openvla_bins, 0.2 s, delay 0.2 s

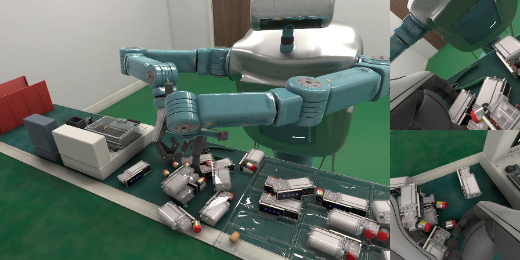R -29 67 796, 70 72 1, -71 69 16, 0, tips 18 35 107, 19 55 108, 7 44 67. L 9 79 787, 2 86 51, -15 51 -85, 51, tips 15 -14 124, 21 -80 125, 4 -80 125. Camera 476, -9 -86 -50

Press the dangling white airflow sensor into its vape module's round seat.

128 128 128 128 128 128 1 128 128 128 128 128 128 128 128 128 130 128 128 126 116 111 108 129 122 127 128 132 128 128 130 128
